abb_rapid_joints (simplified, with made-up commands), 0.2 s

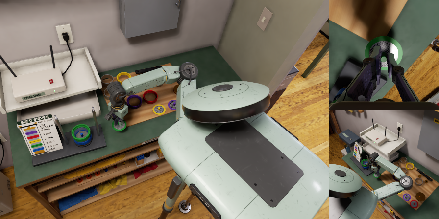R joints 49 102 -78 129 -73 92 -24, 568 110 892, 0 0 -100, -96 -27 0, 10. Torso joints 618. Base. Camera -50 462 1975, 40 -44 -80, -64 -76 11
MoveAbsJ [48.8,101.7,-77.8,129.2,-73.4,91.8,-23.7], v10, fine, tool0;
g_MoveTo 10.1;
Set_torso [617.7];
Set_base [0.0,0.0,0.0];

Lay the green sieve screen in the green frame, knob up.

MoveAbsJ [41.5,104.6,-76.2,129.2,-70.1,91.0,-15.8], v300, fine, tool0;
g_MoveTo 7.1;
Set_base [-0.2,0.1,0.0];
